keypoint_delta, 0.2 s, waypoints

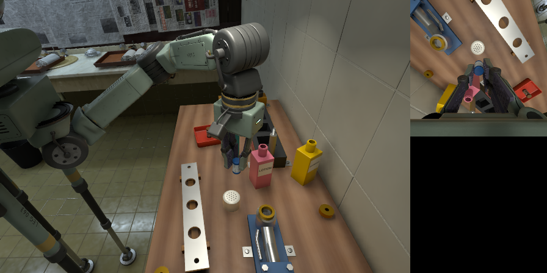R 46 346 364, -1 100 0, -79 -1 61, 18. Camera 482, -5 60 80, 100 8 0

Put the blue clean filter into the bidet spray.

R523501454499500503506500498
